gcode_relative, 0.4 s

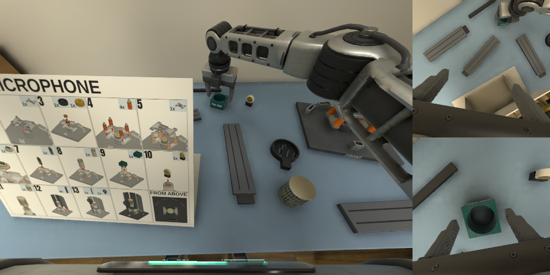R 604 -53 45, 19 -8 -98, -41 -91 0, 82. L 464 197 361, 18 -18 -97, -71 -70 0, 110. Base. Head 0 50. Camera 117 0 363, 64 0 -77, 0 -100 0

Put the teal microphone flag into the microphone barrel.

T1 G91 G1 X1.2 Y-0.9 Z-7.7
